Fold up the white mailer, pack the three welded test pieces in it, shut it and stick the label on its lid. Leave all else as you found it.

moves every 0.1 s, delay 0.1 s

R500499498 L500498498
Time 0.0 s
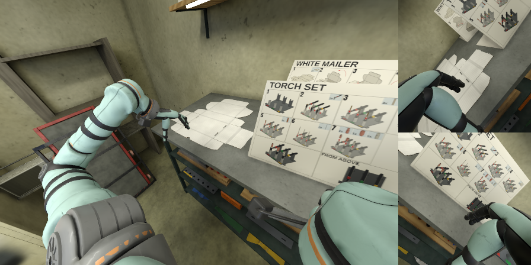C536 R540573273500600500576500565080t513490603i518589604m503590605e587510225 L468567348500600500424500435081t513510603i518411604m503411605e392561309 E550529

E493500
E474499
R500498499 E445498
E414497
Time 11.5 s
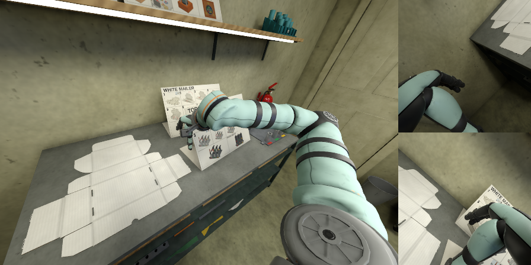C536 R498569346486598512456483588080t513490603i518589604m503590605e589540325 L372569223500600500552500415081t513510603i518411604m503411605e401552137 E468529

E615549
E601543
E570530
hold
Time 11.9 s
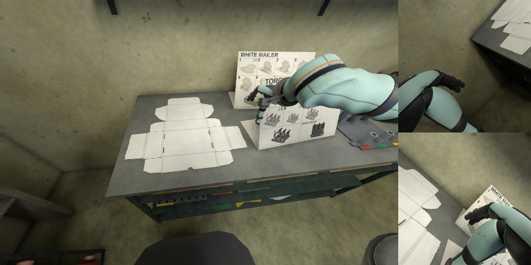C548 R551565337493598517500483598080t513490603i518589604m503590605e623536277 L383565284500600500508500400081t513510603i518411604m503411605e371548194 E495541

hold
hold
hold
hold
hold
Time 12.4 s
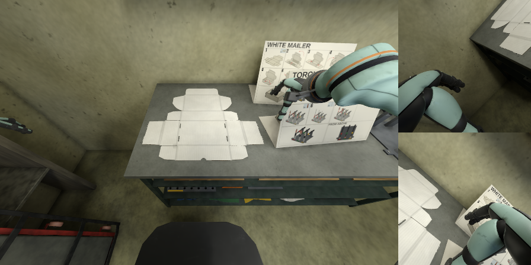C551 R560564333495598518509483598080t513490603i518589604m503590605e627535267 L388564295500600500500500400081t513510603i518411604m503411605e368547205 E500543

R500501499m500499500 L502501500501500500500
R498510498t500506501i500494501m500494500 L507514508505502500500t500494501i500506501m500506500
R497520497t500511501i500489501m500488500 L512529515509504499500t500489501i500511501m500512500
R496525496t500511501i500488501m500488500 L515535519511504499500t500489501i500512501m500512500
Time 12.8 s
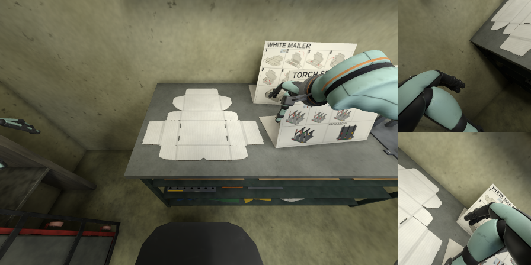C551 R560568333495598518509483598080t513493604i518585605m503586605e626536267 L390569298500600505498505400081t513507604i518415605m503414605e368549206 E500543

R495526496t500512500i500489500m500488500 L516536519512504499500t500488500i500511500m500512500
R495526496t500512500i500489500m500488500 L517535519512504499500t500489500i500511500m500512500
R496525496t500512500i500489500m500488500 L518534519511504499500t500488500i500511500m500512500
R496526496t500502500i500497500m500496500 L522532519509503499500t500498500i500503500m500504500e503531513
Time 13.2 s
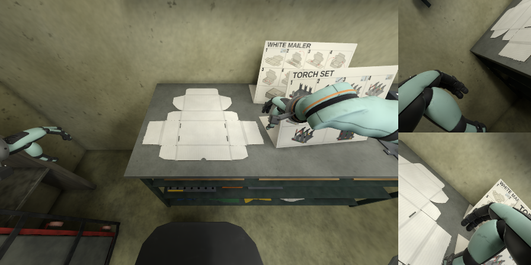C551 R558578331495598518509483598054t513505605i518572606m504573605e626542269 L396583306502598519493519402055t513495605i518428606m504427605e368560207 E500543

R496526497t500510499i500495499m500497499 L527529519508502499500t500489499i500505499m500502499e504533518
R496525497t500501500i500497500m500498500 L532525519506500499500t500499500i500503500m500502500e504531525
R497525497t500504500i500495500m500495500 L536520518503499498500t500496500i500505500m500505500e505529532
R498525497t500507499i500495500m500497500 L540514517500497498500t500493499i500505500m500503500
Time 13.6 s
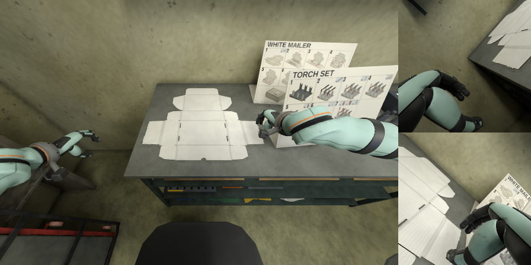C551 R556591330495598518509483598038t513514604i518565605m504566605e626550270 L409598316504595530491530405039t513486604i518435605m504434605e370573215 E500543

R498524498t502522495i500486497m500493498 L542509515498496499500t502478495i500514497m500507498
R499524498t500502500i500498500m500499500 L543505514497496498500t500497500i500503500m500502500
R500523498t500495501i500504501 L544503513496496498500t500505501i500496501m500500501e518525552
R500521498t499489502 L544503513496495498500t499511502m500498501
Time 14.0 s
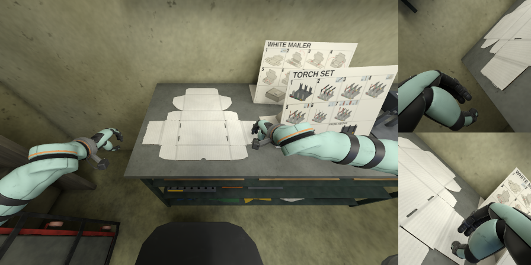C551 R555603329495598518509483598021t513525603i518557604m504561604e625557270 L427603323505596527498527404021t513475603i518444605m504439604e373583234 E500543

R500519499 L544503513496495498500i500496500
R500516499 L543504512495495499500
R500513499 L540505511495496499500
R500510499 L531510507497497499500
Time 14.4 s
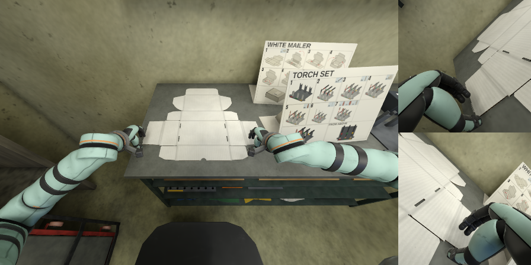C551 R555611329495598518509483598033t513516604i518563606m504562605e624564270 L446605329505598520506520402033t513483604i518438605m504438605e386595256 E500543

R500508499 L521516502498498499500
R499506498 L512519498
R499505498 L506519496
R499504499 L502515497
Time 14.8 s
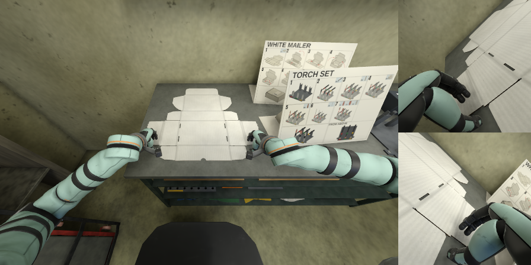C551 R555616329495598518509483598034t513516604i518563606m504562605e623566269 L454613330505598517509517402033t513484604i518438605m504438605e395601262 E500543

R500503500 L500510498
R500502499 L500505499
hold
Lt500502501
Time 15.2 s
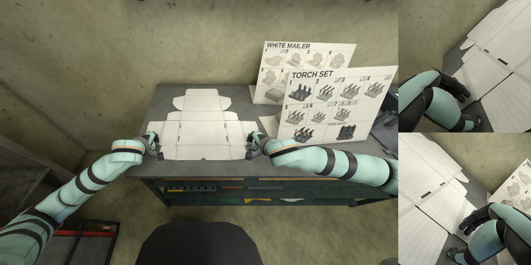C551 R555617330495598518509483598032t513517604i518563606m504562605e623568270 L455616330505598518509517402032t513482604i518438605m504438605e395603261 E500543

Lt500503501
R499501501t499498501 L500503501
R493501501500499501500 L506503501501501499500t500504501
R488501501500498502500t500498501 L512503501501502498500
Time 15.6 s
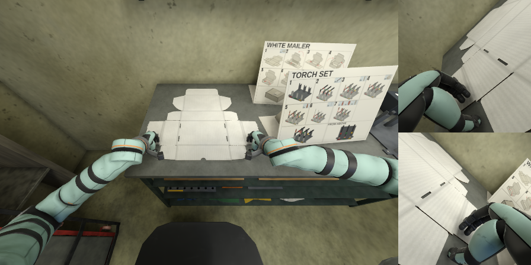C551 R554617330494598518508483598033t512517604i518563606m504562605e623568270 L455616330506598517508517402032t511482604i518438605m504438605e396602261 E500543

R491502501t502497501 L510504501t503504501
R497501501501499501500 L505503501t505505501
R499495500501499502500t504496500 L502497501501501498500t506505501
R498489500501499504500 L502490501501501496500t507505501
